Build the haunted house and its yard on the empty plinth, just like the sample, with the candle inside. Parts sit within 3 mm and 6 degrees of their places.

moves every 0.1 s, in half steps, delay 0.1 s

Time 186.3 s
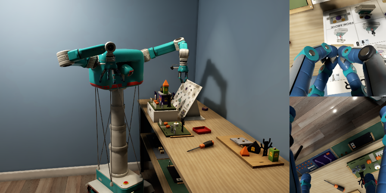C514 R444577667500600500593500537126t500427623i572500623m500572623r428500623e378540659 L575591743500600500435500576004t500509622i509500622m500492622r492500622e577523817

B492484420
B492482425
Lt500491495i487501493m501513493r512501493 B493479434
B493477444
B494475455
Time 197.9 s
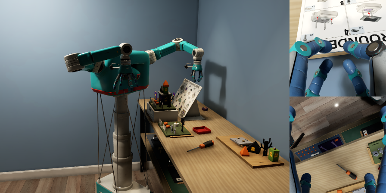C514 R476577617500600500587500550126t500427623i572500623m500572623r428500623e407540602 L607590761500600500428500570026t500519623i519500623m500480623r480500623e574524822

L568498591500506500500
L552498570
L536498548502502500500
L517496523
hold
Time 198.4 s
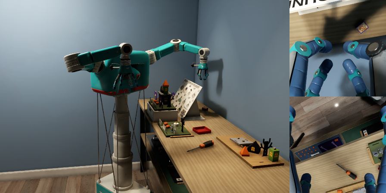C514 R476577617500600500587500550126t500427623i572500623m500572623r428500623e407540602 L622590780500600500431500572026t500519623i519500623m500480623r480500623e570526829

hold
hold
L500498500
hold
B501500506
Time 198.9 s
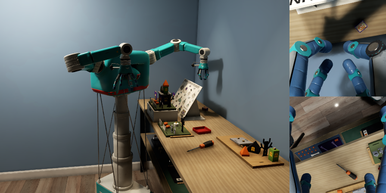C514 R476577617500600500587500550126t500427623i572500623m500572623r428500623e407540602 L623590780500600500431500572026t500519623i519500623m500480623r480500623e570526829

L498498500 B502500520
L498498502 B504500539
R501498504 L497498507 B505501553
B505503556
B505504549
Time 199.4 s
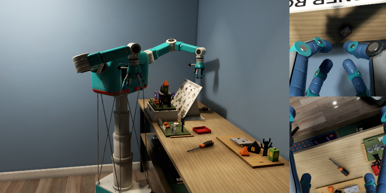C514 R490577619500600500580500560126t500427623i572500623m500572623r428500623e421540596 L617590797500600500423500564026t500519623i519500623m500480623r480500623e561526837

B504506534
hold
R496496498 L500498496
hold
hold
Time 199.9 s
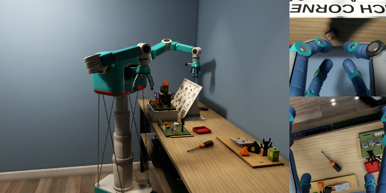C514 R501577620500600500575500566126t500427623i572500623m500572623r428500623e437540591 L612590808500600500418500557026t500519623i519500623m500480623r480500623e550526846

hold
hold
hold
R498498502
hold
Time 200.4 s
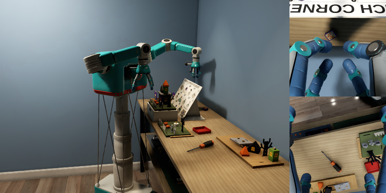C514 R501577620500600500575500566126t500427623i572500623m500572623r428500623e437540591 L612590808500600500418500557026t500519623i519500623m500480623r480500623e551526846

hold
L490498526 B500500500
L481500554
L471502586
L465504606
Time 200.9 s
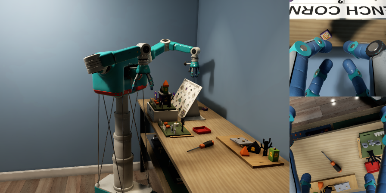C514 R501577620500600500575500566126t500427623i572500623m500572623r428500623e437540591 L610590816500600500418500557026t500519623i519500623m500480623r480500623e547526848

L460504617
L460504619
L460508613
L465516604
L471544588e472506512
